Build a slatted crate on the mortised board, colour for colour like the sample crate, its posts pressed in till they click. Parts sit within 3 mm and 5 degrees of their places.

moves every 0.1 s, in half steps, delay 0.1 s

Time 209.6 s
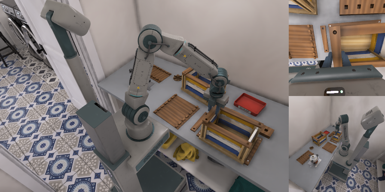C543 R563703418500600501574500433029e492593431

R500514500
hold
R500502500
hold
R500502500500500500521
hold
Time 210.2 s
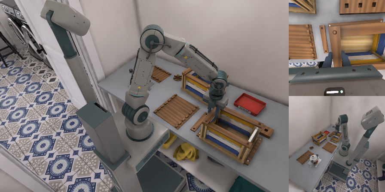C543 R563706418500600501574500433029e494594432

R501496501
R499480501
R495464507
R474462534500502500500
R455472564499502501508
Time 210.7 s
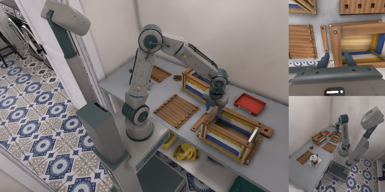C543 R563702418500600501574500433050e492593430

R445500576499502501500
R452532570499502501500
R469562546
R483580526
R494588511
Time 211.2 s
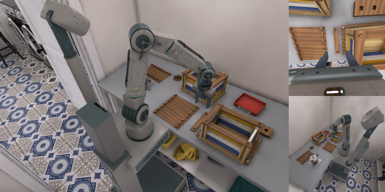C543 R552705434500600499573500432058e484591430

R500590503
R500592500e565534546
R500588500
R500570500
R500550500
